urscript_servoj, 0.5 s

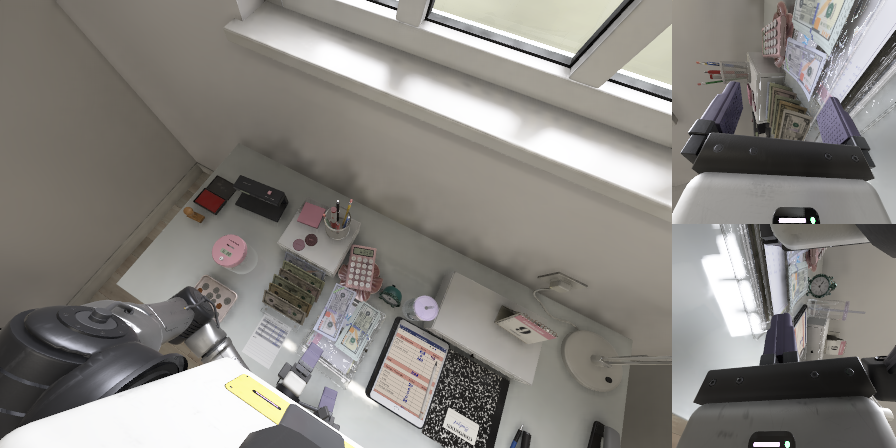R joints -4 22 -111 92 -75 -96 22, 31 -51 817, 90 13 -41, 40 6 91, 0. L joints 3 22 -111 100 -72 -99 16, 99 41 854, 93 -9 -35, -34 4 -94, 94. Torso joints 510. Base. Camera 209 27 1633, 32 17 -93, 48 -88 0
servoj([-0.0766, 0.3859, -1.9375, 1.6045, -1.3088, -1.6805, 0.3774]) # right
rq_move(255) # right
servoj([0.0504, 0.3874, -1.9299, 1.7485, -1.2556, -1.7339, 0.2789]) # left
rq_move(0) # left
set_torso([0.510])
set_base([0.000, 0.000, 0.0000])

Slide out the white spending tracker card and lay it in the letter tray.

servoj([-0.0651, 0.3664, -1.8815, 1.5783, -1.2503, -1.6580, 0.3973]) # right
set_base([0.000, 0.000, 0.0004])
